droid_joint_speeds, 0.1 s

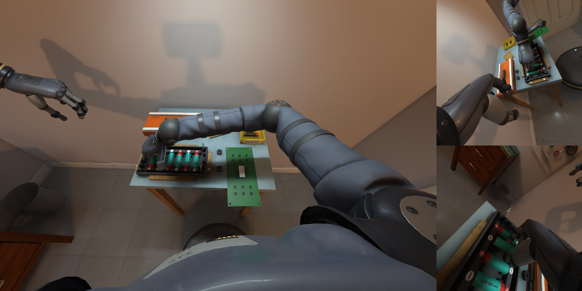R joints 72 9 -93 93 53 -52 16, 479 144 38, 17 -5 -99, 29 96 0, 8, tips 15 31 124, 16 63 125, 7 45 63, -10 43 56, -22 41 51. L joints 93 55 -82 62 123 -91 -75, 576 360 233, 0 0 -100, -7 100 0, 36, tips 15 -21 125, 24 -72 125, 6 -72 126, -10 -40 66, -22 -39 60. Torso joints 703. Base. Head -14 55. Camera 120 -17 563, 56 -14 -82, -24 -97 0

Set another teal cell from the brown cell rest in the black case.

[-0.05, 0.00, -0.02, 0.00, -0.06, 0.03, 0.02, 1.00, 0.000, 0.000, 0.000, 0.000, 0.000, 0.000, 0.000, 0.000, 0.000, 0.000, 0.000, 0.000, 0.000, 0.000, 0.000, 0.00, -0.01, 0.00, 0.00, 0.00, 0.00, 0.01, 0.62, 0.000, 0.000, 0.000, 0.000, 0.000, 0.000, 0.000, 0.000, 0.000, 0.000, 0.000, 0.000, 0.000, 0.000, 0.000, -0.001, 0.000, 0.000, 0.00, 0.00, 0.00]
